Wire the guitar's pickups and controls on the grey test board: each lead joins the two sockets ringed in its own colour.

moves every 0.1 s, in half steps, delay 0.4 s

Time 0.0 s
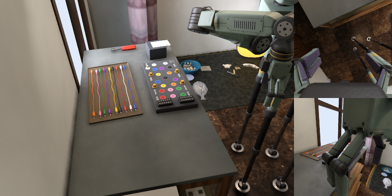C539 R596630407500600500521500598120e549590481

hold
B502502505
B506508517
B512517533
B518525549
B522531560
B523534565
B524535568
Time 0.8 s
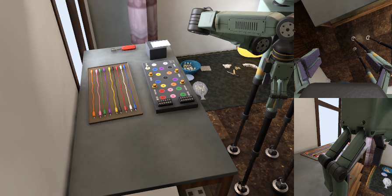C539 R598629403500600500518500598120e548590477

B522532564
B520529557
B516523545
B510515529
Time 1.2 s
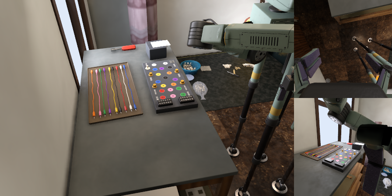C539 R604630378500600500500500600120e543590445

B504506512
hold
hold
hold
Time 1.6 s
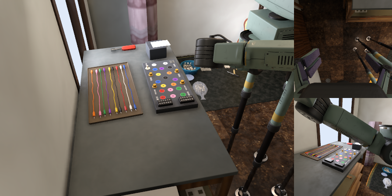C539 R614630358500600500485500599120e543590413

hold
hold
hold
R498502500
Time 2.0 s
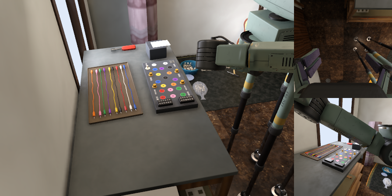C539 R615630357500600500484500599120e544590409

R494506501502502498500
R490508502503502495500e487504510
R486512502503502493500e486502514
R484514503503502491500e481504519
R482516503503504491500e479506522
R481518505504506489500e476510524
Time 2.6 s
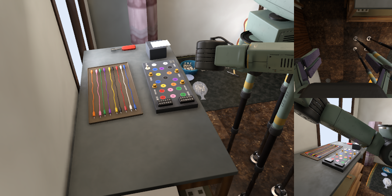C539 R614630357501600501484499599120e543591409

R477520508504506487500e472512529
R475520506504506485500e469512533
R473522506503508483500e468514538
R471524509503510481500e467514544
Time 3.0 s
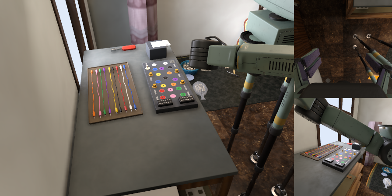C539 R611633358507600503487498599120e540591413

R469524511503510481500e465516548
R466524514503510479500e464516554
R466524514502512477500e465518558
R466522514500516476500e466520564
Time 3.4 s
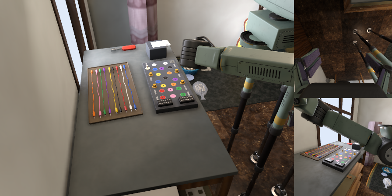C539 R605638359518598505492497600120e533594419

R464522514498518474500e467520572
R462520514498518472500e470520576
R460516515495520470500e473522581
R458514513495524470500e476524587
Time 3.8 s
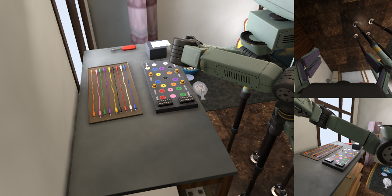C539 R597644362536593503501496600120e524599434

R458512513493526469500e480526590
R454510514491528469500e485526598
R450506514487530470500e492526603
R444502515485534470500e498530612
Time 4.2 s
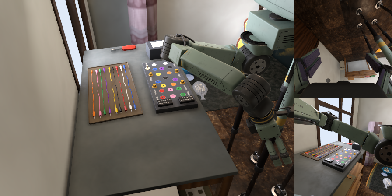C539 R590647365553585495513497599120e519602447

R440498516483538470500e506530612
R436498516483540470500e514532611
R430496517481542473500e524530610
R422494521481546473500e533530614
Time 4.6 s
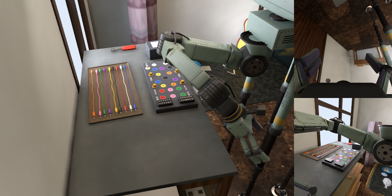C539 R578649368568568473537500593120e516609473

R415490526480548475500e542528613
R410490531478552477500e553532613
R405492538478554479500e563536611
R400492544478556479500e570536606
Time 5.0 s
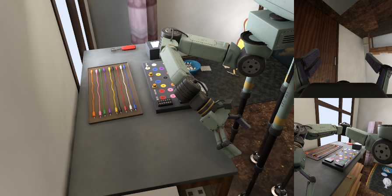C539 R566648371569551448560501580120e518614491

R395496555481558481500e579534601
R393498566481560483500e588536595
R393502578483562484500e597538590
R397506588485562484500e602532579
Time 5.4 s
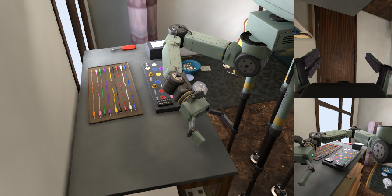C539 R546646378549530418586499551120e529621515

R399510601487564484500e611530571
R401516613487566484500e618536564
R393522631489574482500e619536550
R369536665492588473500
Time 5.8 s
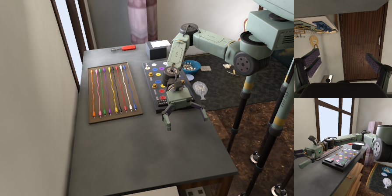C539 R521646396505512401599489504120e553630539

R345546693494596464500
R336550713491598459500
R341544722487598459500
R359528721482596466500
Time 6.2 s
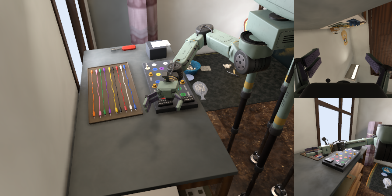C539 R501650419461507408589477461120e572635549

R377514728477598473500e486484498
R401500731475598482500e475476496
R427486726476596490500e466476493
R450480729475596494500e462476492
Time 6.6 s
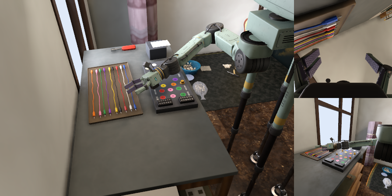C539 R468660463415520452534453419120e587636553

R472478719477594496500e458474491
R497480707482592491500
R514492686485586480500
R524508646487570470500
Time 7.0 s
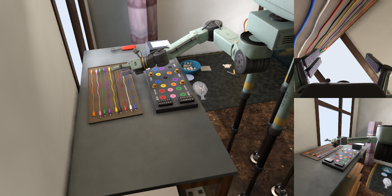C539 R449660512405530513471438427120e584632552

R526516597486550462500
R524520563483534456500
R517518532481520456500
R514516512477510457500
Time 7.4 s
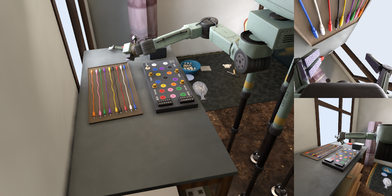C539 R450659554433544560430437468120e576627550

R514512498474504462500e460478478
R514508488472502466500e464474477
R511504480473498470500e464478477
R508500472472494474500e471484480
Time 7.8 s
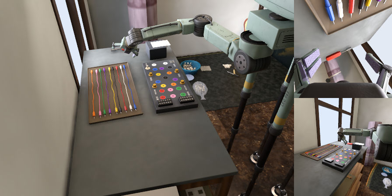C539 R455664566465568565408461492120e566621546

R507496468470494478500e475484482
R504492465471492480500e472484480
R502490463471490484500e475486482
R500486464471490486500e477488481
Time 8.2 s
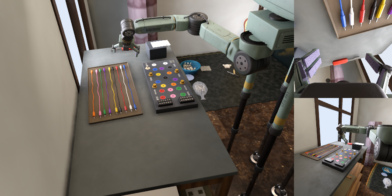C539 R458665563484586549401484497120e558617541

R501484465474490490500e481490485
R499484466476490492500e481490485
R499484468479490493500e484490486
R497484470479490495500e486492488
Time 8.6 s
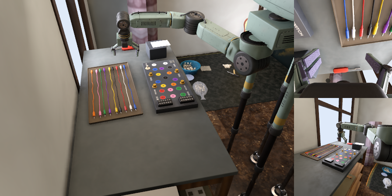C539 R459664556494595529400496493120e553614538

R498486474483492497500e490492489
R498486476486494498500
R499488482488494498500
R498490488490494500500
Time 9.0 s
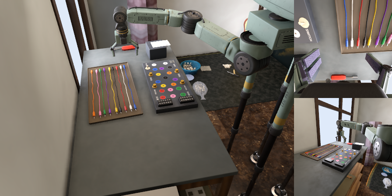C539 R459660548499599511401500485120e549611534

R498494490
hold
R500498498498500500500
hold
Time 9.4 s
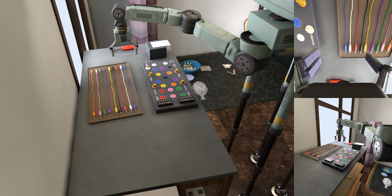C539 R458657544500600501402500481120e547611532

hold
R500504500500500500460
R500524500502500500460
R500546502502500500460e503512508
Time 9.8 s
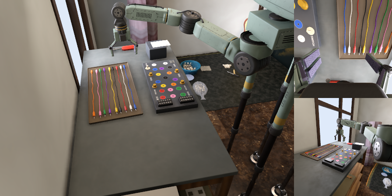C539 R458656543500600500402500480120e547611532

R500554502500500498460
R500548502500500500460
R500530500500500500460
R500510500500500500460
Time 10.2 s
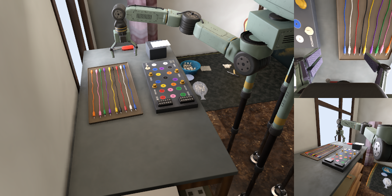C539 R458660543500600501402500480112e547612533

R500500500500500500460
R500500500500500500460
R500500500500500500460
R500500500500500500462
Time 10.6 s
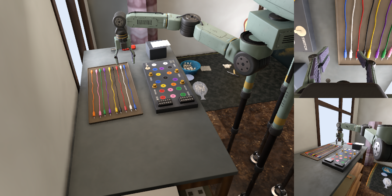C539 R458668543500600500402500480076e548615534

hold
hold
hold
hold
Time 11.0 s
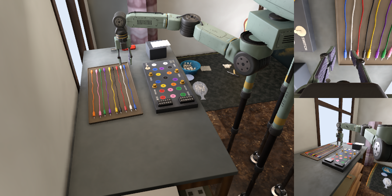C539 R458668543500600500402500480040e548615534

hold
hold
hold
hold
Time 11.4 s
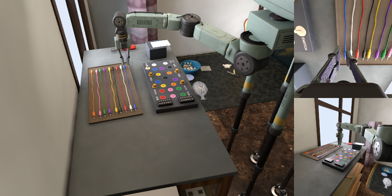C539 R458668543500600500402500480015e548615534

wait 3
R495512507
R490524514
R488532516498498500500
R490528512
R495524507
R498520502
R502512502
R504506501
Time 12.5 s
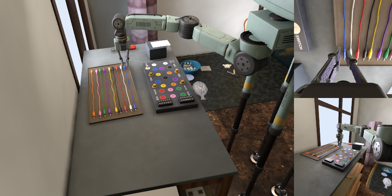C539 R457672546500600500402500480015e546618533

R504510501
R502516502
R500514500
hold
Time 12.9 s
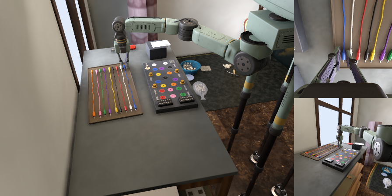C539 R456676547500600500402500479015e546620533

R500504498500500500495
hold
R500504500500500500495
R498504500
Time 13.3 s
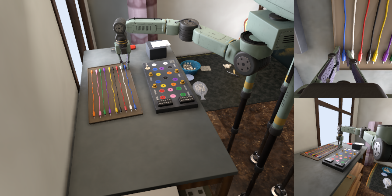C539 R457678547500600500402500479015e546621533

R498494500
R498476500
R500460498
R500456498e499472494
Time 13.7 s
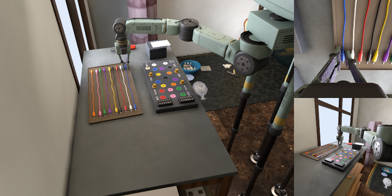C539 R457678547500600500402500479011e546621534

R500468500
R500484500
hold
hold
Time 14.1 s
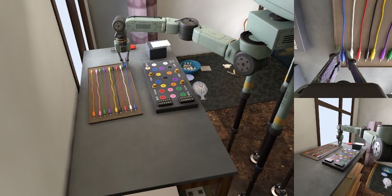C539 R457674547500600500402500479011e546619533

hold
hold
R500500502
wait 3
R506500499494518499500
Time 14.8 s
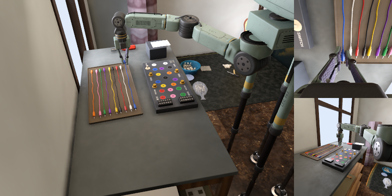C539 R457669547500600500402500479011e546616532

R514502496490540500500
R525504492482566501500
R532504487476586504500e558510543
R537504488475596508500e578510554
R537502488476598512500e594512558
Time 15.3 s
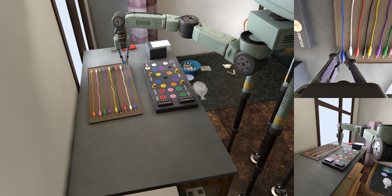C539 R457669547500600498401500484011e546617533

R538504486476600516500e612518557
R538504486479598520500e619516550
R536506484483592521500e611508537
R534506484487584520500e603502526
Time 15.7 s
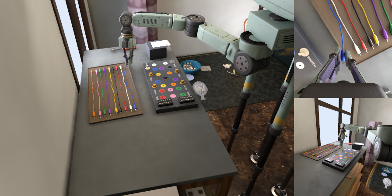C539 R464670544490598485412499548011e562620544

R531512489492558515500e571500515
R526518496497530509500
R516516499498512502500
hold
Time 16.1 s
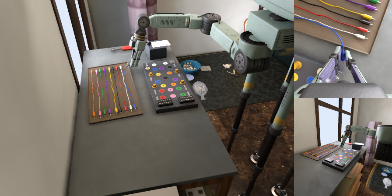C539 R472672541465593487464499593011e586621553

hold
hold
hold
R502498500
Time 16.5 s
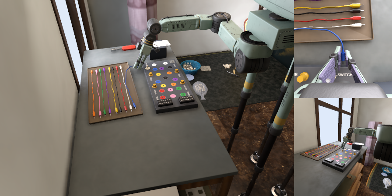C539 R476674540458590494484500599011e592622554

R504496501
R509486503499500496500
R512478502500500490500
R514476502503500481500
R516482501505500471500
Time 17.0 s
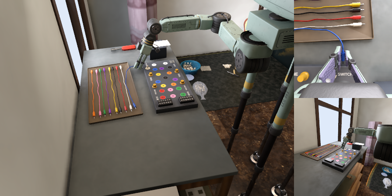C539 R477674540458591493484500599011e592622554

R517488503506500465500
R517488503504500465494e446456480
R512470502502500477494
R512450496503500491494
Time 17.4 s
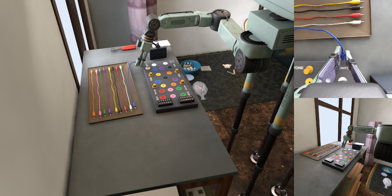C539 R479670541467594494484500599011e590618553

R528446483500500500500
R550454470501500504500
R572476458499500506500e579482510
R581502452e587494510
